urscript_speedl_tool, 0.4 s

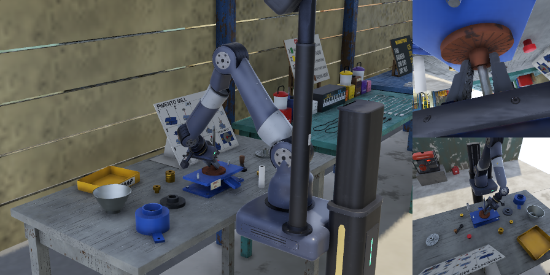R 22 725 2008, 40 71 58, -82 0 57, 25. Base. Camera 817, 0 29 96, 100 1 0

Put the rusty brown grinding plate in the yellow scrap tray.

speedl(in_tool([-0.046, 0.001, -0.046, 0.00, 0.00, 0.00]), a=5)
rq_move(255)
set_base([0.000, 0.000, 0.000])
